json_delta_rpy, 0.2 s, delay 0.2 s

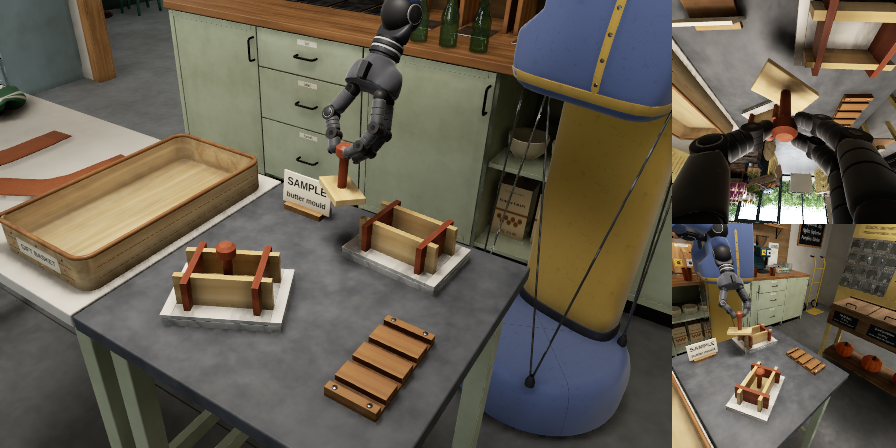R 772 -107 1027, 58 9 -81, -18 98 -1, 23, tips 0 -24 176, 15 22 178, -15 20 177. Camera 1431 639 1493, -55 -64 -54, -76 64 1

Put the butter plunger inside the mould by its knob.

{"arm": {"position": {"x": -17.1, "y": 20.8, "z": -0.2}, "rotation": {"roll": 0.5, "pitch": -0.6, "yaw": 7.8}, "grip": 0.05}}
